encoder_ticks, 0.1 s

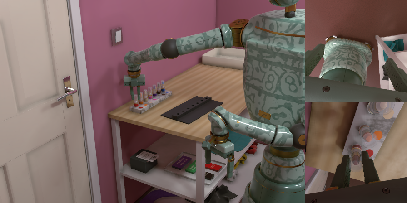R joints 82 35 115 49 -69 -83 62, 334 -708 78, 0 0 -100, -83 56 0, 21. L joints 26 -5 -44 88 62 -135 97, 385 -5 17, 0 0 -100, 0 -100 0, 110. Torso joints 374. Base. Camera 1239 897 801, -49 -78 -38, -84 55 -4
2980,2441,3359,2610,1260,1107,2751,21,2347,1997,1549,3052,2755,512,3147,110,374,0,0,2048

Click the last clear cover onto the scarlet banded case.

2965,2448,3366,2590,1262,1112,2758,0,2349,1995,1548,3049,2754,512,3147,110,374,0,0,2048
